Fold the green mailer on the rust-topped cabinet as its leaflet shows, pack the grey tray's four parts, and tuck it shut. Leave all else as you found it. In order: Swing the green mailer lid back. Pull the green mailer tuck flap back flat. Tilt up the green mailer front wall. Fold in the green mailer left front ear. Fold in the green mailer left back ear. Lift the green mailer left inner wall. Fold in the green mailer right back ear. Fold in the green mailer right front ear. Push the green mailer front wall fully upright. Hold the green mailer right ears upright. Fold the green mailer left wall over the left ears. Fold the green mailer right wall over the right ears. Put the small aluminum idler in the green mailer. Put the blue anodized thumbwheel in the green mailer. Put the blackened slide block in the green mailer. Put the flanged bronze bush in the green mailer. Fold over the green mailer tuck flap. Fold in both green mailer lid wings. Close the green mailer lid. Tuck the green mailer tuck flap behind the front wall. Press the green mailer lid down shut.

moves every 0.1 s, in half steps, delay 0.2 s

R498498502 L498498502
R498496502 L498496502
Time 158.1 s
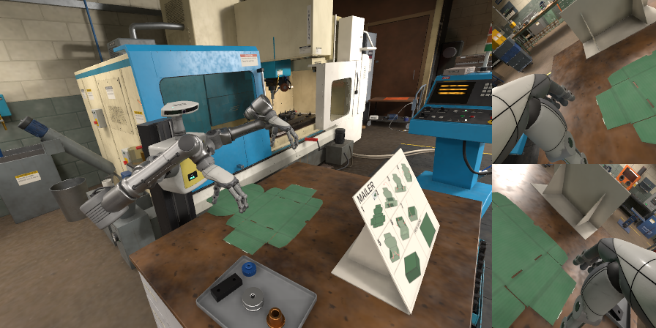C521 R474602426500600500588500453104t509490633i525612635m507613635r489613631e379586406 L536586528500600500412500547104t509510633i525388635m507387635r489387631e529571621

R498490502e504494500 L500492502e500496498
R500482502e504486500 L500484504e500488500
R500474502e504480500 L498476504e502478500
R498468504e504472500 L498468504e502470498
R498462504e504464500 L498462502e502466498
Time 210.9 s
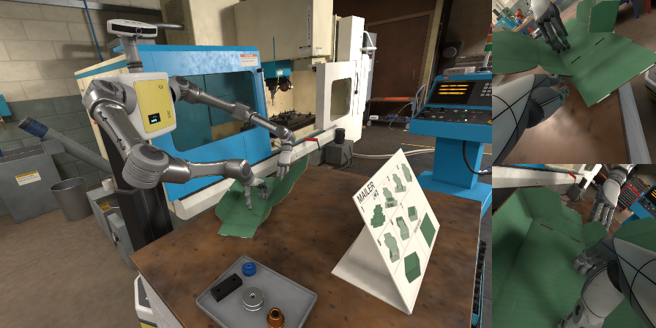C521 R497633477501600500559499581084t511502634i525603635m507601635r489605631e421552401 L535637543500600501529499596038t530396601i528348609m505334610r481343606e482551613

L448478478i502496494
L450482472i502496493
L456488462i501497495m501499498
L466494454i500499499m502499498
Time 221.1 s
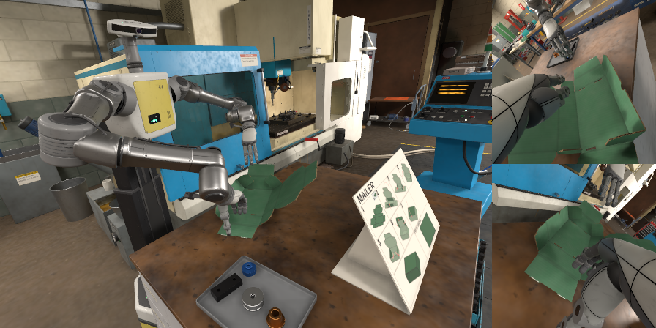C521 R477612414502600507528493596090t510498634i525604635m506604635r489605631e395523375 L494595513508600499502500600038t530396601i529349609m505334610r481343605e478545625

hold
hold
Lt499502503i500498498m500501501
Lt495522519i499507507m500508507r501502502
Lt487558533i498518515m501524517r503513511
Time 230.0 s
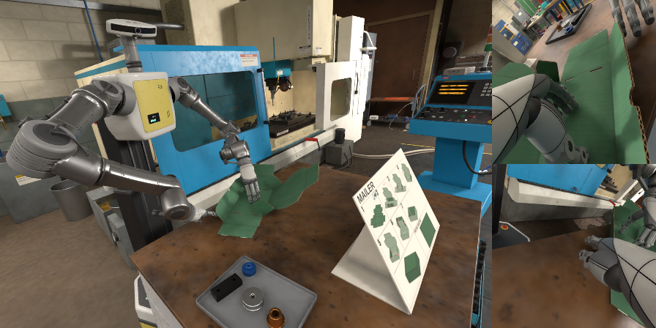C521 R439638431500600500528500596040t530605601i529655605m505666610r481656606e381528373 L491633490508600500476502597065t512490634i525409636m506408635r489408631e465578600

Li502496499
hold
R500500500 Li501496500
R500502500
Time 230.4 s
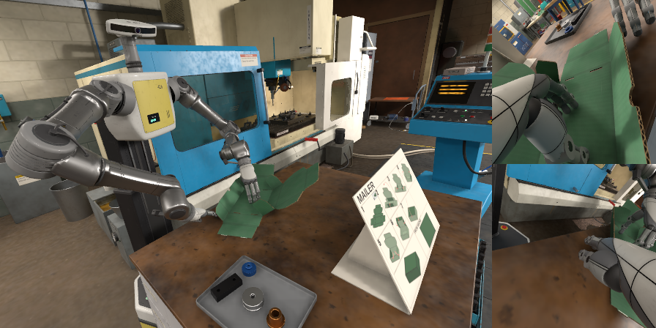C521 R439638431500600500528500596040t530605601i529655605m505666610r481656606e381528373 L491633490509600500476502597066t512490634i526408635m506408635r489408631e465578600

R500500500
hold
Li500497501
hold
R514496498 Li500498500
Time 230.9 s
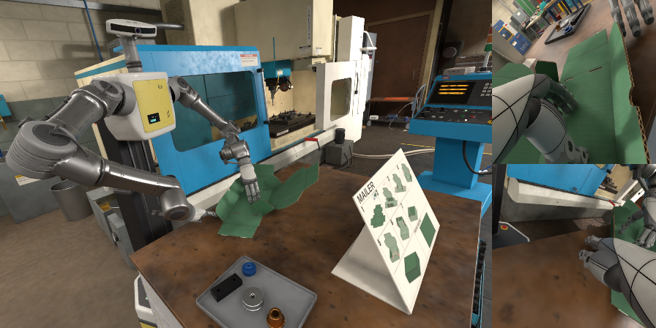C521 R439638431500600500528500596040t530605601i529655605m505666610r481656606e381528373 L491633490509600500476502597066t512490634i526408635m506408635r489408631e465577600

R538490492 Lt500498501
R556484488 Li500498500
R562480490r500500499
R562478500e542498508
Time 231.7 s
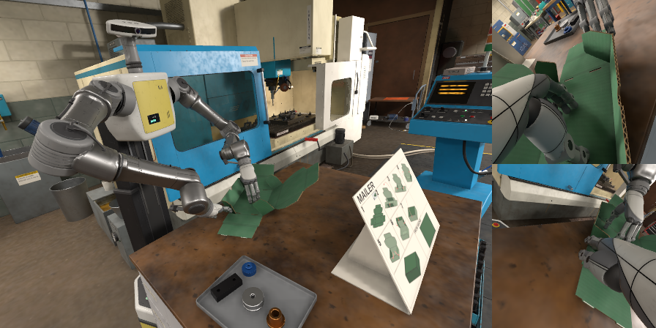C521 R457633430500600500528500596040t530605601i529655605m505666610r482655606e391528375 L490633489509600501477501597066t512490634i525408635m506408635r489408631e466578600

R528498558 Lt500489499i499506500
R512506562 Lt500491500i500505500
R498514562i500499500e528516516 Lt500494500i500504500m500499500
R492514550 Lt500496500i500503500
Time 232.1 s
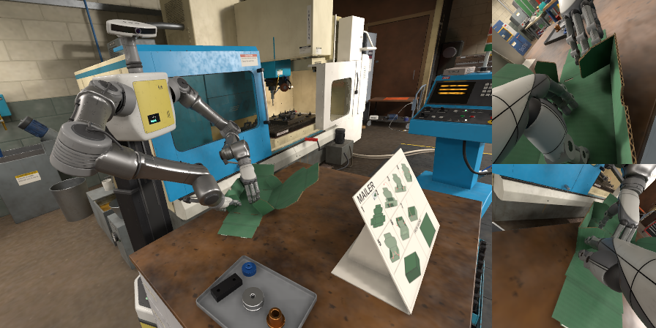C521 R464632440500600500528500596039t530605601i528655605m505666610r480656605e399530378 L490633489509600500477502597064t512489634i525408635m506411635r489408631e466578600

R494508526i501501499 Lm500498500
R506484500i501501499 Lt500497500i500502500
R528448478i502501499 Lt500498500
R538422464
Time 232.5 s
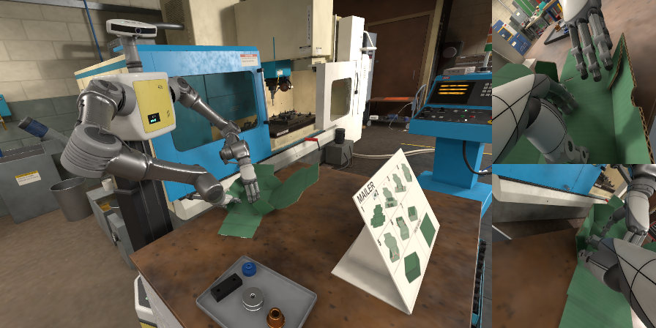C521 R463635448500600500528500596040t530605601i528655605m505666610r480656605e403533381 L490633490508600501477501597064t512490634i525408635m506410635r489408631e465577600

R532412458i501500500 Lt500498500
R514414448 L498516506
R494422436i499500500 Li500501501
R486444444e466454482
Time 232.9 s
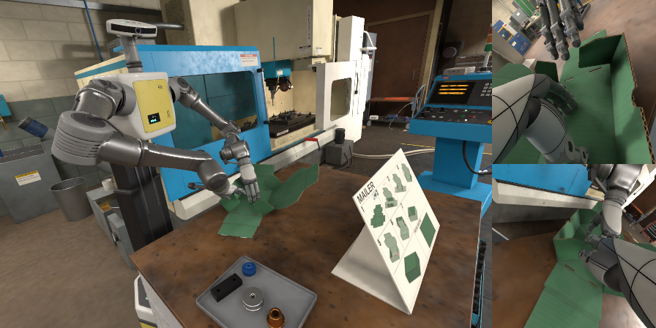C521 R470621441501600500528500596040t530605601i530655604m505666610r480656605e402524378 L490633489508600501477501597065t512490634i525408635m506409635r489408631e465577600

R490472470e484476492 Lt500499500
hold
hold
hold
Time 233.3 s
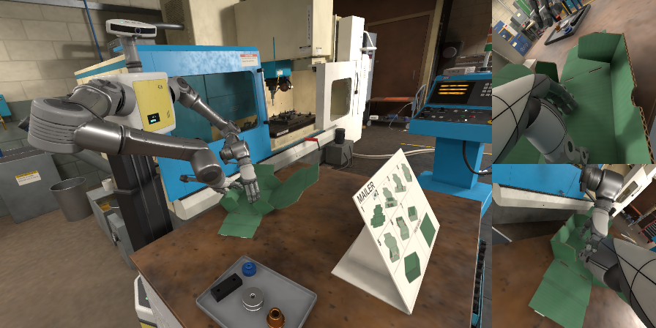C521 R468609431501600500528499596040t530605601i529655604m505666610r480656605e395515374 L490633489509600500477502597065t512490633i525408635m506409635r489408631e465578600

hold
hold
Rt497490510i499495506m500497503r501500501
Rt491460529i498485515m501489510r502494507
Rt484424535i497469525m502466521r504483515
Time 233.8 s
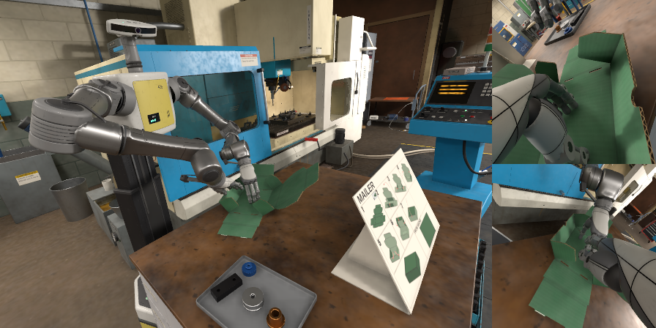C521 R468609431500600500528500596040t530604601i529655605m505666610r480656605e395516374 L490633489509600500477502597065t512490633i525408635m506409635r489408631e465578600

Rt482404520i498470521m502460520r506472519
Rm501465512r506473516
Ri499486506m500480504r504477510
Rt498484496r501485505
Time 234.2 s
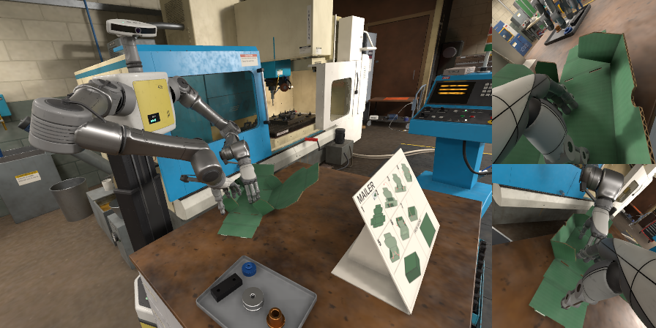C521 R468609431500600500528500596093t513516638i526623631m507627633r486633624e395516374 L490633489509600500477502597065t512490633i525408635m506409635r489408631e465578600

hold
R502498504t500498499i500495501m500497500r500495501 L498514506t500495501i500505500m500502500r500505500
R512496510498500494500t501505501i500492501m500494500r500494501 L500494506t501483499i499511499m500506499
R522494518496500488500t501509501i500491500m500491500r500491500 L498470508502498500500t502470496i499519498m500509499e516486504
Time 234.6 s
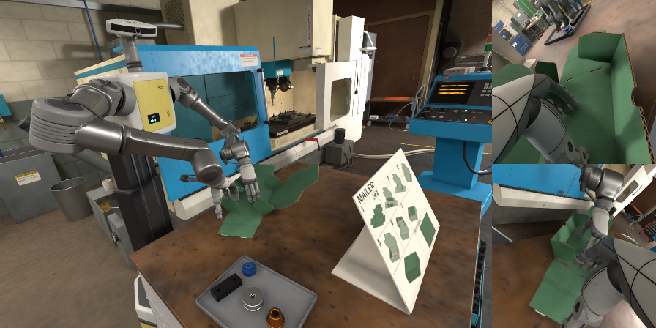C521 R468609431500600500528500596104t509491633i525612635m506613635r488614631e395516374 L490633489509600500477502597065t512490633i525408635m506409635r489408631e465578600

R526492522496500486500t502510500i500490500m500490500r500490500 L490444506500488500500t503463491i499523496m500512498e510490504
R526490524496500486500t502510500i500490500m500490500r500490500 L478430508500476502500t498511501i501494501m500498501
R526490524494500484500t502509500i500490500m500490500r500490500 L470426510500468504500i501486502
R518494518496500488500t502510500i500490500m500490500r500490500 L474444508500474504500m500494501
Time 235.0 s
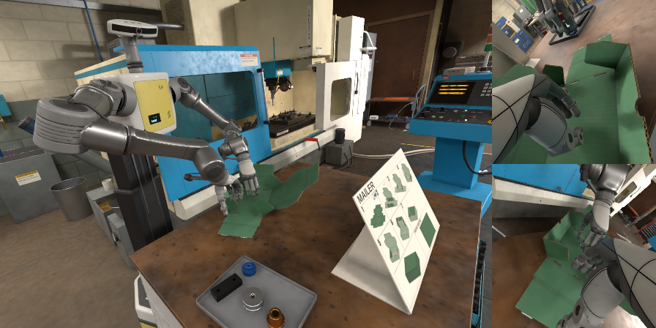C521 R474608434507600498528500596082t511502634i525599635m506602635r488603631e397516375 L489625490508600501471501596016t518457629i524430633m506421634r489413631e467576601

Rt502510500i500490500m500489500r500490500 L488472504
R502500502500500498500t502510500i500490500m500489500r500489500 L498494500502496500500
Rt502510500i500489500m500489500r500489500 L500500500
Rt501509500i500495500m500490500r500489500
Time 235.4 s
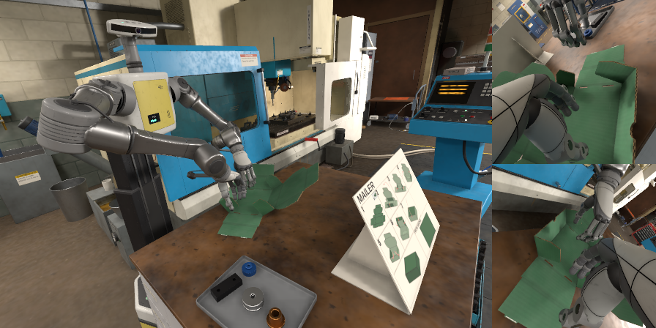C521 R477607436514599496528500596056t513515634i525586636m506588635r489589631e398516375 L486616492506600502457501590054t513484634i525414635m506414635r489413631e464578601

Rt501507500i500495500m500495500r500495500
Rt500502500i500496500m500495500r500495500
R500498504t500502500 L496494502500498500500
R502496508498500498500t500505499i500497499 L494486504500494500500
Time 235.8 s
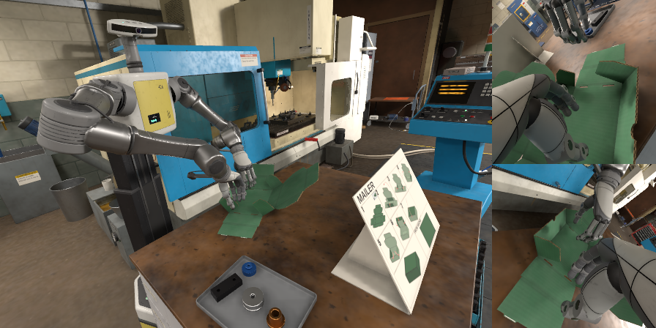C521 R477607436514599496528500596036t514525634i525577636m506578635r489578631e398516375 L486616491506600503457500590054t513484634i525414635m506414635r489413631e464578600

R508494512498500494500t500499500i500499500 L486482504500486502500
R516492516498500490500t500501500i500499500 L474484508500476502500
R522492520496500486500t500499500i500501500 L466488508500468504500
R526492524494500484500 L464494510500462504500
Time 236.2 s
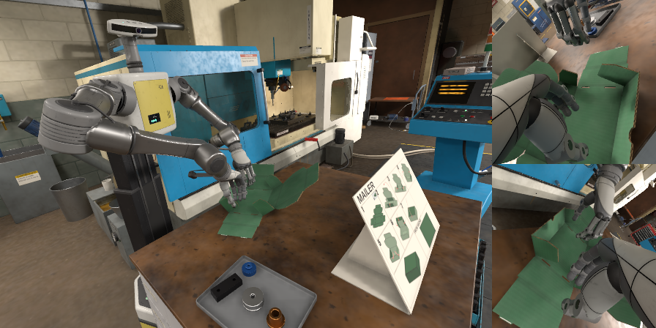C521 R479607437517598495528500596031t515527634i525574635m506575635r489575631e399516376 L484614492505600503450500587054t513484634i525414635m506414635r489413631e464579599

R526492524496500484500i500501500 L464498510500462504500
R528492522496500486500 L464500510500462504500
R528492522496500486500 L464498508502462504500
R528492522496500484500 L462498510502462504500
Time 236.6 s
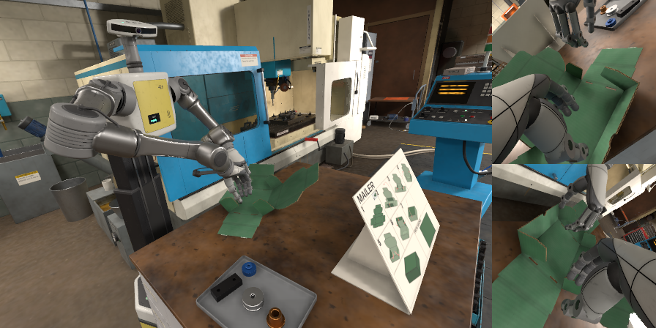C521 R485605442527596492528500596032t515527634i525575635m506575635r489575631e400519377 L476613493501600503429499571054t513484634i525414635m506414635r489413631e455587595

R526492522494500484500 L462498510502462504500
R526492522494500484500 L462498510500462504500e460524466
R526494524496500484500 L466502508502464504500
R528492522496500484500 L474512508504466508500
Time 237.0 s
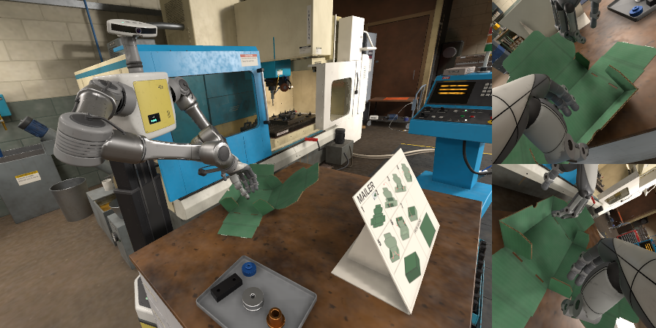C521 R492604446536593489528500596032t515527634i525575635m506575635r489575631e402525378 L469612495496600503413496549054t513484634i525414635m506414635r489413631e445594589

R526496522496500486500 L490530504506474514500
R522504518496500488500 L514554496508486522500
R516516516498502492500 L532570490510496530500
R508528510 L542566490510500532500e522490478
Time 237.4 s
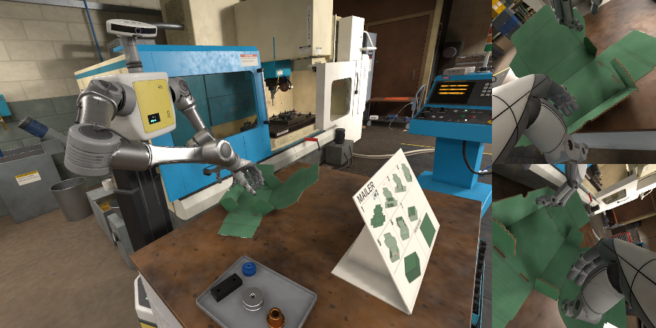C521 R498603450545588487528500596032t515527634i525575635m506575635r489575631e403532380 L465617496488599504405487529054t513484634i525414635m506414635r489413631e437598583

R502530508498500498500 L536550492506500526500e526488480
R498516504 L518524496502500514500
R496504504
hold
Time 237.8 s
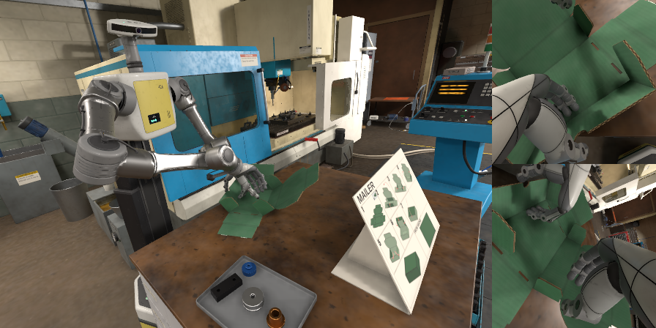C521 R500608451547587486529500596032t515527634i525575635m506575635r489575631e404539383 L471629494469594509409467527054t513484634i525414635m506414635r489413631e440597578

hold
hold
hold
R498498504 L502500502
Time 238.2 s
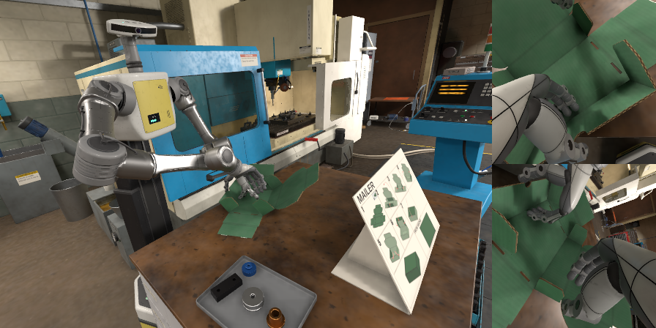C521 R499608451548587485529501596032t515527634i525575635m506575635r489575631e403539383 L471629494467594509410466527054t513484634i525414635m506414635r489413631e440597578

R498496504
R498496504 L500500502
hold
hold
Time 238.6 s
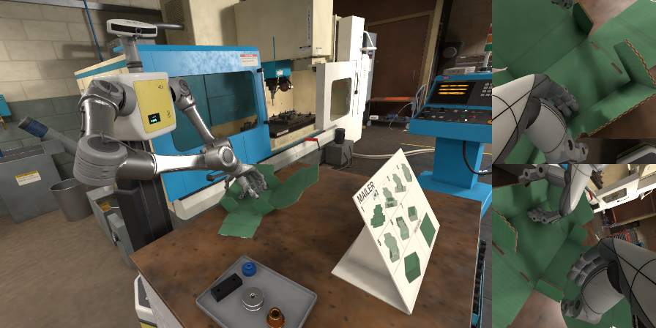C521 R500608451548587485529500596032t515527634i525575635m506575635r489575631e403539383 L472630494467594509410466527054t513484634i525414635m506414635r489413631e441596578

L500500502t500498500i500501500m500501500r500501500
L502500502502500502500t501495500i500504500m500504500r500504500
L504502500i500505500m500505500r500505500e514494496
L506502500500500502500t500501500i500505500m500505500r500505500e522490502
L506502500500500502500i500505500m500505500r500505500e524488504
